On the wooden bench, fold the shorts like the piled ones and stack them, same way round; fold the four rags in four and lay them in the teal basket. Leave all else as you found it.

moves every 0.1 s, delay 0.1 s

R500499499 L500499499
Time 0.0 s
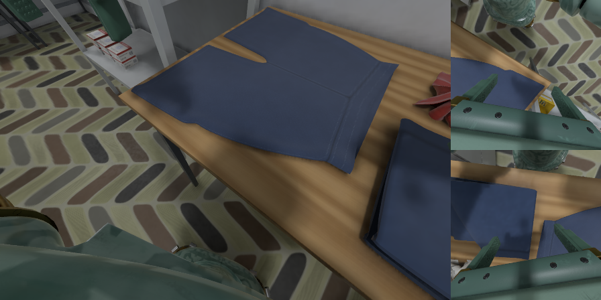C561 R565529260500600500407500536110e621504225 L459518296500600499406500535110e396498301 E520561

E491497
E467490
E434479
E401469
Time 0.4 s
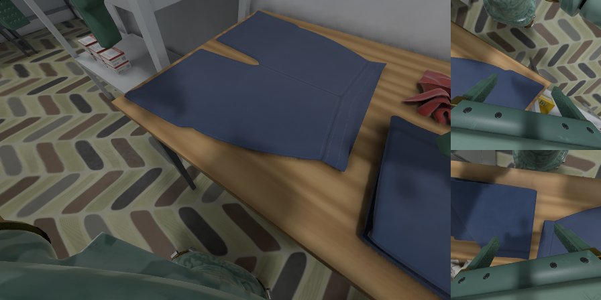C560 R562530265500600500404500529110e621504233 L455519293500600499404500528110e392499293 E516560

E379461
E371459
E377461
E399468
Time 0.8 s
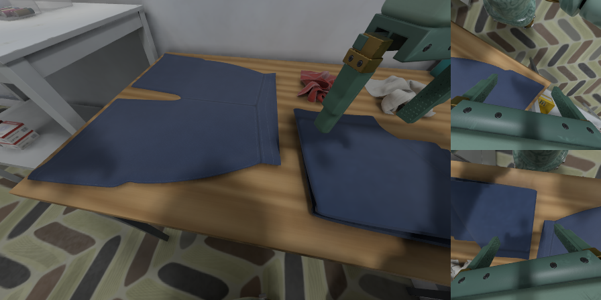C551 R539532289500600500402500479110e606507290 L431521262501600499403500478110e376501232 E487550

E434479
hold
hold
hold
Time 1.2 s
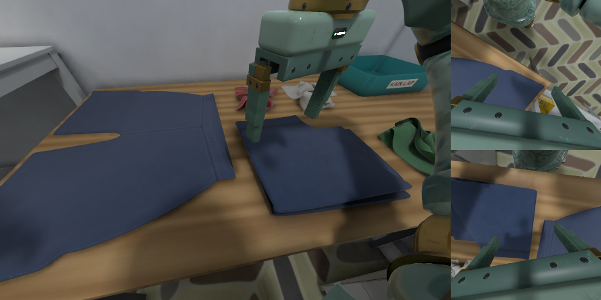C545 R521534297500600500412500452110e584509317 L425523240501600499413500451110e381503195 E471545

hold
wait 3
R500498499 L500498499
R500495499e501494497 L500495499e502494496
R501490498e503489495 L501490498e503488494
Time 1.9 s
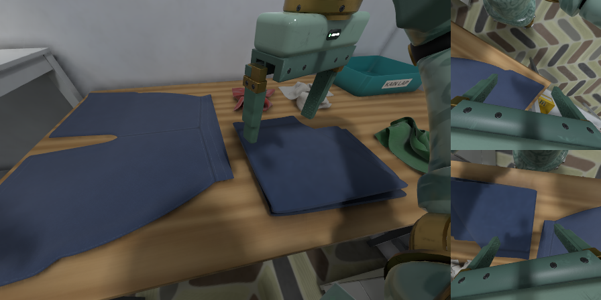C545 R520534297500600499413500451110e584508317 L425523239501600499413500450110e381502194 E470545

R501485498501500501500e504484493 L502485498e504483493
R501482498e504480492 L501482498501500501500e505479492
R501479499e504477491 L500480498e506476491
R501475499e504473489 L501476499e507473490
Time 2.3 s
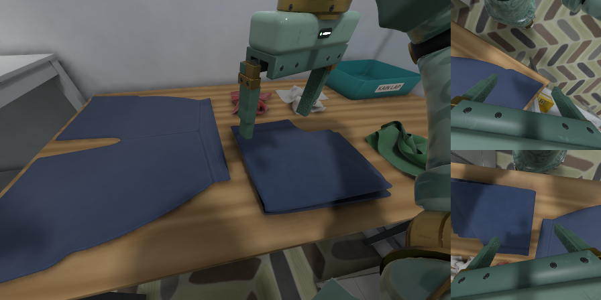C545 R519534300499600500413499451110e583508318 L424523242500600500413500450110e381502195 E470545

R501472499e504471489 L501472499e509471491
R501472499e503471489 L501470499e509471491
R500475499e503474490 L500474499e508474492
R500480499e502478492 L500480499e506478493
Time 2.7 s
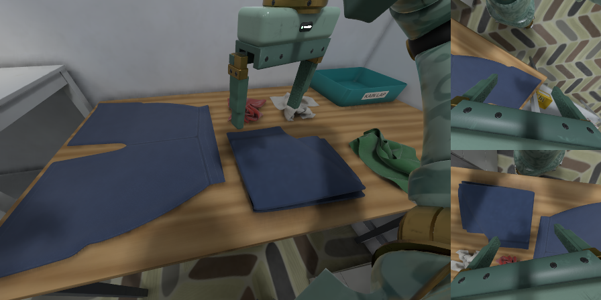C545 R515533306499600500413499451110e582505318 L421522248500600500413500450110e382499196 E470545

R501481500e503479492 L500481500e505479494
R501480500501500500500e503478492 L501481500e505478494
R501479499e502477492 L501480499e505478494
R500478499e502476492 L500478499e506477493
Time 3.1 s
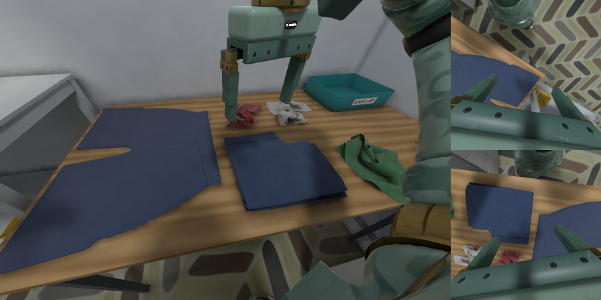C545 R513534310499600500413500451110e580506320 L418523252500600500413500450110e382500198 E470545

R500479500e502477492 L500478499e506477494
R500481500e502478492 L500481499e505478495
R500479500e502477492 L500479500e506477494
R501479499e502477492 L500479500e506477495
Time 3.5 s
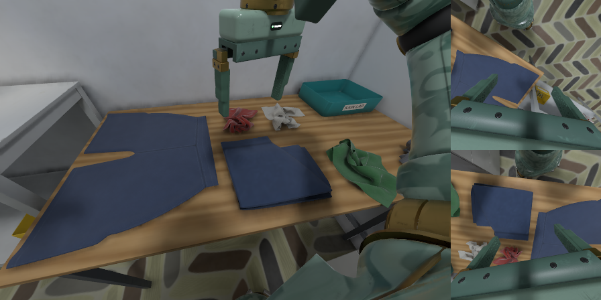C545 R510534314499600501413500451110e578505321 L415523256500600500413500450110e382499200 E470545

R501480499e502478493 L501480500e505478495
R500479500e501477493 L500479500e506476494
R500478500e501476492 L500478500e507474493
R500479500e501477493 L500479499e507474493
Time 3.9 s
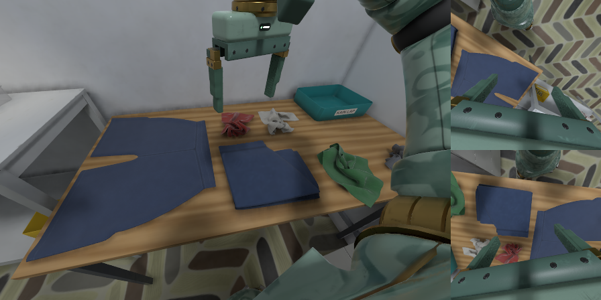C545 R508535319499600501413500451110e577505322 L413524261500600500413500450110e382498203 E470545

R500478500e501476492 L501478499e509471492
R500479500500500500500e501477493 L500480500e510471492
R501482500e501479494 L500482500e509472492
R500481500e501478494 L500480500e511468491
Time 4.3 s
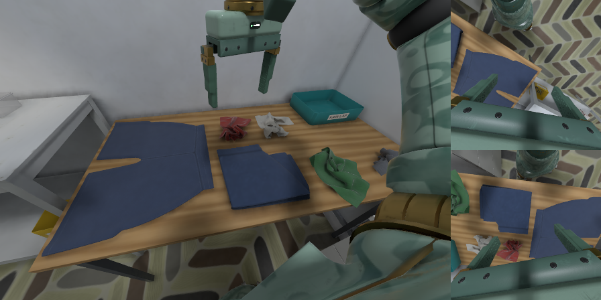C545 R505535324499600500413500451110e574503323 L410524265500600500413500450110e384493203 E470545

R500478500e501476493 L500477500e514463489
R501477499e501475493 L502474496501500500500e513465488
R500478500e501476493 L503473494502500501500e509471489
R500479500e500477494 L503472493502500501500e507475490
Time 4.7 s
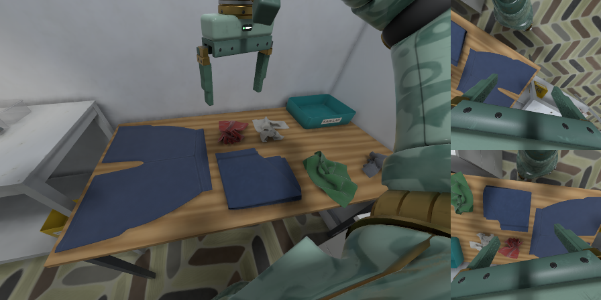C545 R503536327499600500413500451110e573503324 L408524269500600500413501450110e386490203 E470545

R500480500e500478494 L504473493502500501500e506477491
R500482500500500500500e500478495 L504475494502500501500e504478492
R500485500e500479496 L503479494e502479493
R500488501e500483497 L502484495501500501500e502483494
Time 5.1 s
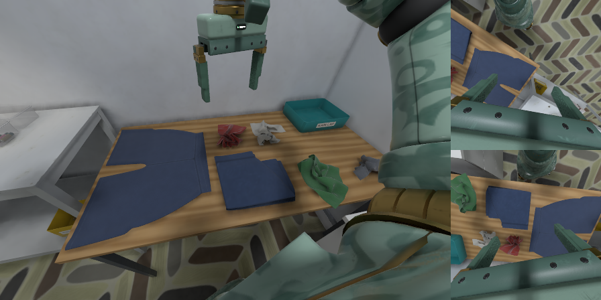C545 R501536331500600500413500451110e571503325 L408522269499600503413501450110e387489202 E470545

R500493501500500500500e500490498 L502490497e501490497
Re500496499
hold
hold
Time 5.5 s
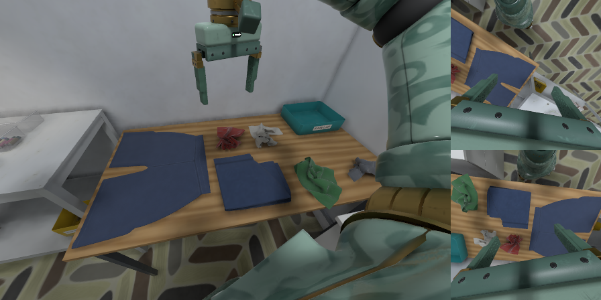C545 R500539333500600500413500451110e570503326 L408523270498600504413500450110e386490203 E470545

hold
R500498499
hold
B500504493
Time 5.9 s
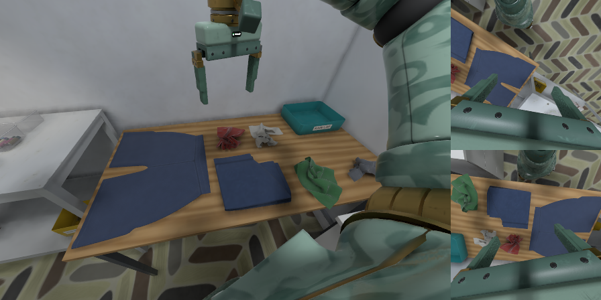C545 R500538333500600500413500451110e570503326 L408523270498600504413500450110e386490203 E470545

B501512478
B502521461
B503527448
R499499499 B504532439
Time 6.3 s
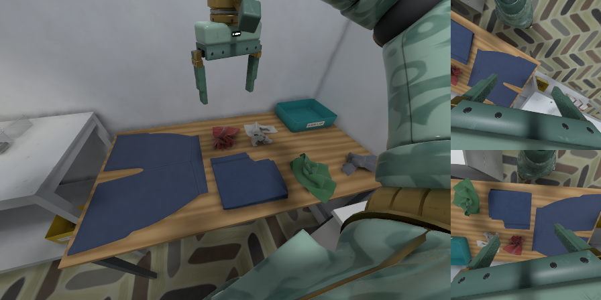C545 R500538333500600500413500451110e571503323 L408523270498600504413500450110e385489204 E470545

L500499500 B504535435
B504533437
B503529445
B502522459
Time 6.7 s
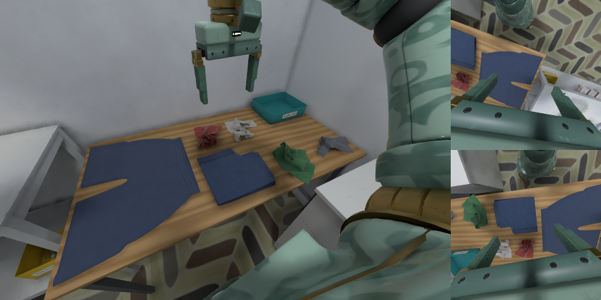C545 R500538333500600500413500451110e570503326 L408523270498600504413500450110e387489203 E470545

B501513475
hold
hold
hold
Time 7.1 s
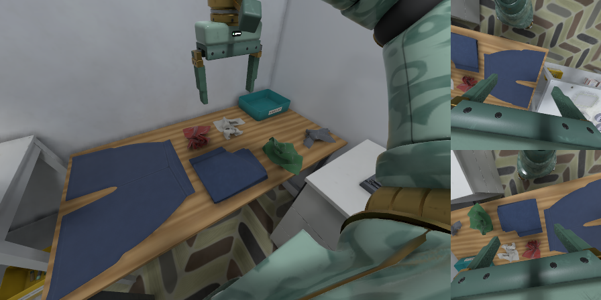C545 R500538333500600500413500451110e570503326 L408523270498600504413500450110e387489203 E470545

hold
hold
R500500500 L500501500
R501504500e500503501 L501504500e504498497
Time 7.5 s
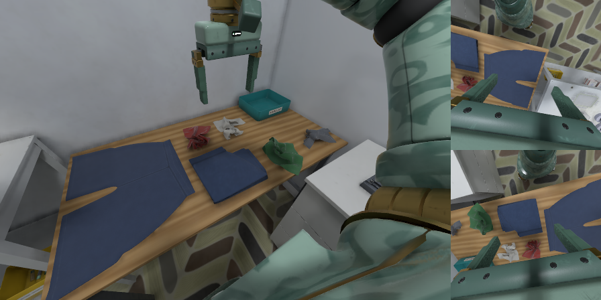C545 R500538333500600500413500451110e570503325 L408523270498600504413500450110e387489203 E470545

R500509500e500508502 L500508500e503503498
R500513500e499513503 L500513500e498514502
R499518501e500518504 L499518501e494522504
R499522501e500521505 L499522501e493525505
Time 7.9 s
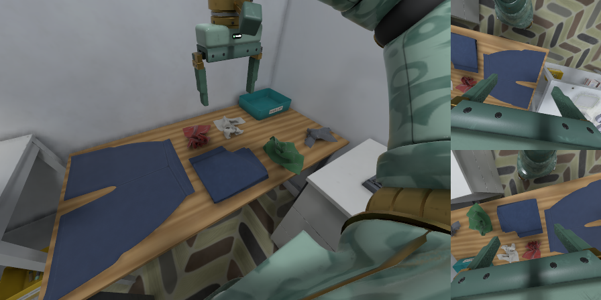C545 R500539332500600500413500451110e570503325 L408523269498600504413500450110e387489201 E470545

R500525500499500500500e500523506 L500525500499500500500e491527505
R500522499e500522506 L501522499e492525505
R500520499e500520505 L500519500e494524504
R500520500e500521505 L500520500e494524504
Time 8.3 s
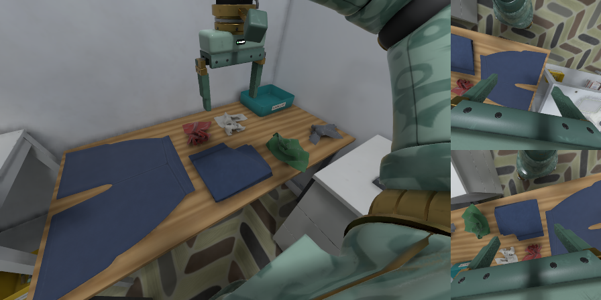C545 R502541329500600499413500451110e572504325 L410525266498600503413500450110e385491200 E470545

R500519500e499522506 L500520500e494524504
R500520500e499522506 L500520500e494524504
R500520500e499522506 L500520500e494524504
R500521499e499523507 L500521499e493525504
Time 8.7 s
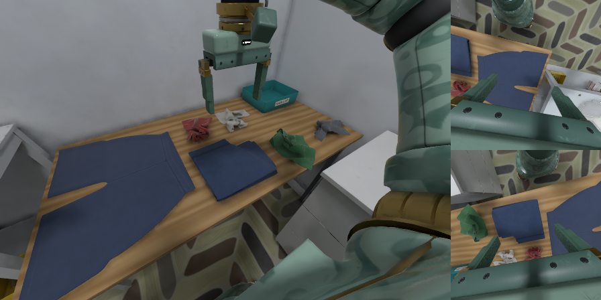C545 R504540326500600499413499451110e574504323 L412524263498600503413500450110e385492198 E470545

R500520499e499522507 L501520500500500499500e494524504
R500520500e499522507 L501520500e494524505
R501519500e499522506 L500519500e494524505
R501520499e499523507 L500520499e494525505
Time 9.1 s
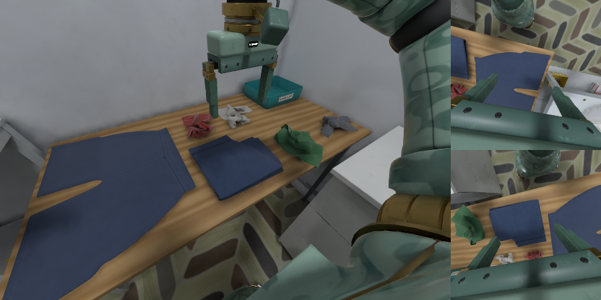C545 R506540322500600499413500451110e576505322 L414524259499600503413501450110e384494196 E470545

R500521499e498523507 L500520499e494525505
R500522499e498524508 L501522499e493526506
R500521499e498524508 L501522500e493526507
R500520500e498524508 L500520500e493525506
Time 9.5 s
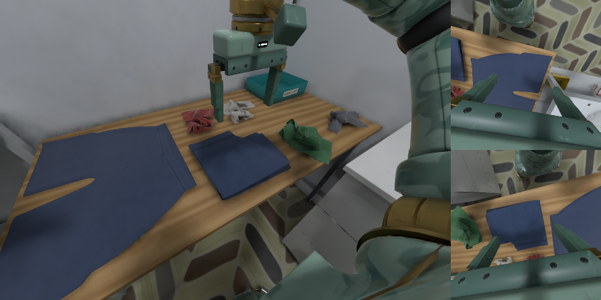C545 R509540317500600500413500451110e579506321 L417524254499600503413501450110e384496194 E470545

R501520499e498523508 L500520499e493525506
R501520498e498523508 L501520498e493524506
R500518499e498521507 L501518499e494522506
R501518499e498521507 L501518499e494523506
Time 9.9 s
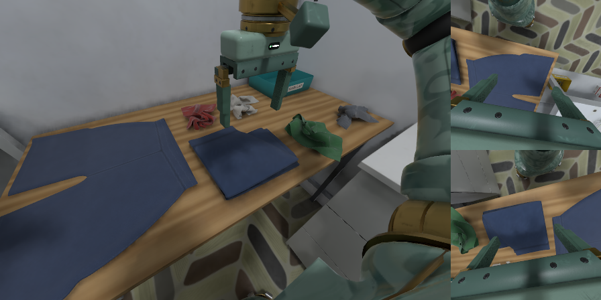C545 R511539313500600500413500451110e581506320 L419523250499600503413501450110e384496192 E470545

R501517499e498522508 L501517499e494524507
R501514499e497521507 L501514498e495522507
R501510498e498516506 L501510498501500501500e496517505
R501505498e498509504 L501506498e497511503
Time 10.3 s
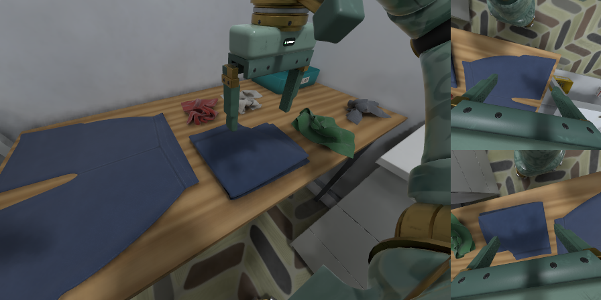C545 R515537307500600500413500451110e583505318 L422521244499600503413501450110e384496190 E470545

R501500498501500500500 L501501498e499503502
L501500498
hold
hold
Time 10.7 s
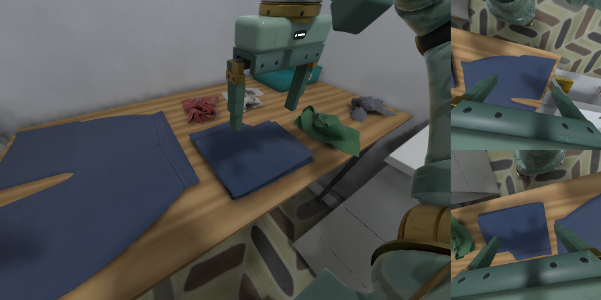C545 R515535306500600501413500451110e583505317 L423520243498600504413500450110e384496190 E470545

hold
E505501
E525503
E557507
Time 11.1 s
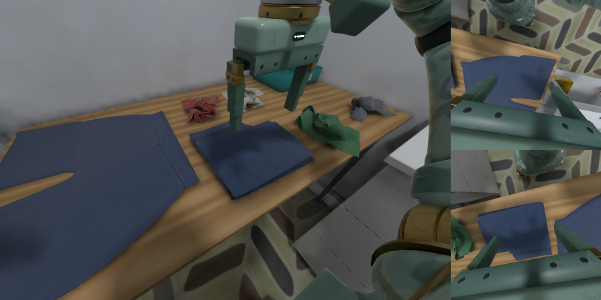C545 R516536306500600500413500451110e583505317 L423520243498600504413500450110e384496190 E470545

E590511
E613513
E619514
E607513
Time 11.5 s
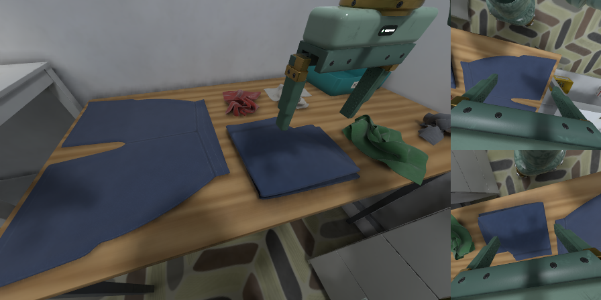C547 R539535297500600500402500481110e607504287 L431519266499600505402500480110e377496228 E489547

E578509
hold
hold
hold
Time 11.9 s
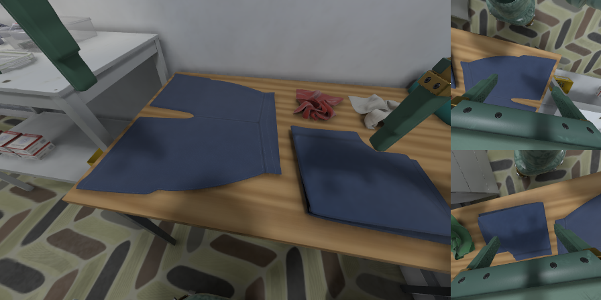C550 R561534277500600500402500519110e620503242 L450518289501600505402500519110e386495275 E511550

hold
hold
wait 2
R498502502500503500500 L498503500500497500500
R495505504500507500493 L495507501500493500493e495509503
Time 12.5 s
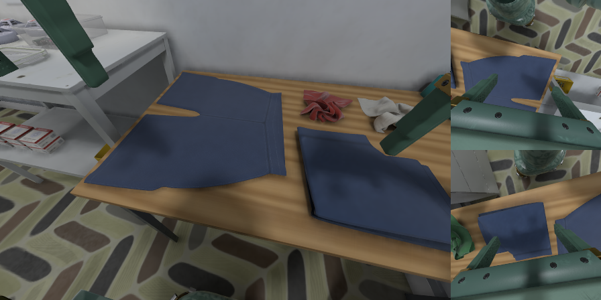C550 R562534276500600500402500522110e620503240 L451518290501600504402500521110e387495277 E512550

R492508507500511500500 L492512503500488499500
R490510510500514500496 L490515503499485499496
R489511511500516500500 L489516502499485500500
R489511510500516501495 L488517503500485500495
